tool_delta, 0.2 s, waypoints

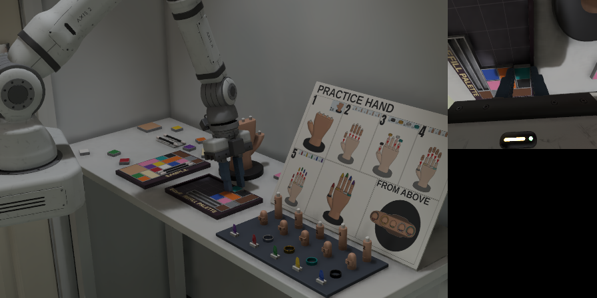R -1 709 1628, 13 98 -16, 79 0 62, 27. Base. Camera 737, -1 35 93, 100 4 0

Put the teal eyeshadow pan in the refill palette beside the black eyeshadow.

R500500500500500500510 B500500500
